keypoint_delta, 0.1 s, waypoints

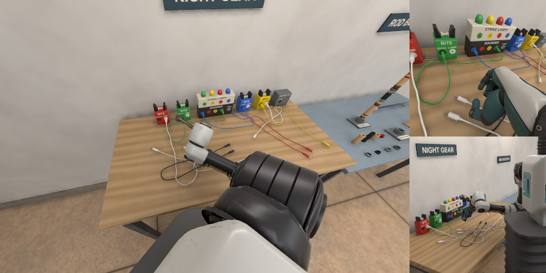R -38 553 470, -35 92 18, 47 0 88, 11, tips 17 29 106, 17 66 108, 7 43 74, -10 40 66, -22 39 60. Base. Head -51 49. Camera 627, 1 76 65, 100 -1 0

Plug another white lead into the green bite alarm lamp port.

R489525507499500496503500503t499499500i500500500m500500500r500500500l501500500 B500499500 E501500
